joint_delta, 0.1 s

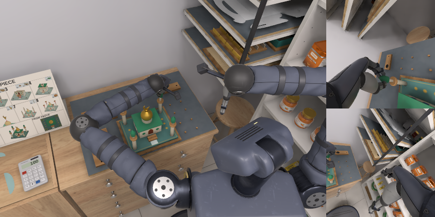R joints 156 11 -94 100 -58 105 -68, 330 0 444, 0 0 -100, 87 -50 0, 96, tips 15 -12 123, 21 106 124, 4 106 125, -13 107 122, -28 104 102. L joints 103 55 -98 109 67 -59 30, 589 217 187, 18 17 -97, -87 48 -8, 13, tips 15 -30 125, 24 -59 126, 6 -58 125, -10 -43 56, -22 -42 51. Torso joints 644. Base. Camera -198 250 1077, 61 -4 -79, -3 -100 2

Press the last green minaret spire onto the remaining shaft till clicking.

L493505500505492508505487t502485496i497512495m500504499r500500500l501500500 B500500500
